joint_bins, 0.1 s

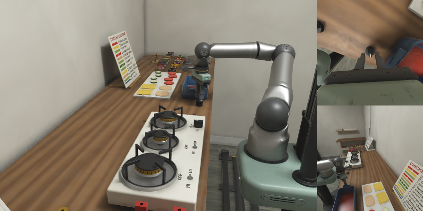R joints -70 -67 -78 119 -65 89 -18, 319 -302 51, 0 0 -100, 49 -87 0, 30. Torso joints 420. Base. Camera 277 986 518, 17 -91 -38, -98 -19 1

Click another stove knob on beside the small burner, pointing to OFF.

128 127 126 129 126 126 129 69 128 128 128 128
